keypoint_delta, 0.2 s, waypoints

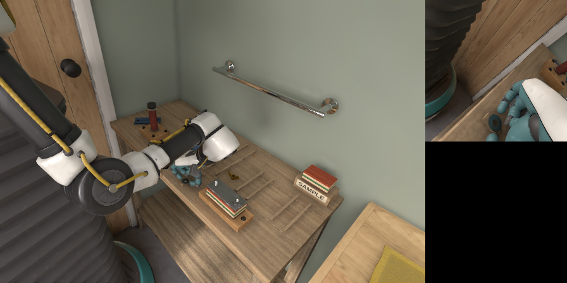R -63 568 553, -3 100 2, -86 -4 50, 18, tips 17 24 107, 17 70 108, 6 43 74, -10 40 66, -21 39 60. Base. Camera 572, 2 59 81, 100 -4 0

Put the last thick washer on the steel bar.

R500500500494500503506500496t501505500i501495500m500500499r500500500l500500500 B500500500
